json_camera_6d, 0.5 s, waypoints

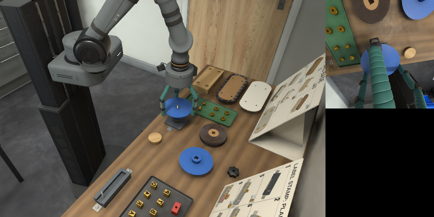R 60 1 1001, 0 74 67, 3 67 -74, 117. Base. Camera 746, -1 -74 -67
{"arm": {"position": [0.060, 0.001, 1.001], "rotation": [0.999, -0.022, 0.023, 0.032, 0.668, -0.743], "gripper": 0.117}, "base": [0.000, 0.000, 0.000]}

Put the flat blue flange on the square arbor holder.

{"arm": {"position": [0.060, 0.033, 1.031], "rotation": [0.999, -0.025, 0.022, 0.033, 0.668, -0.743], "gripper": 0.107}, "base": [0.000, 0.000, 0.000]}
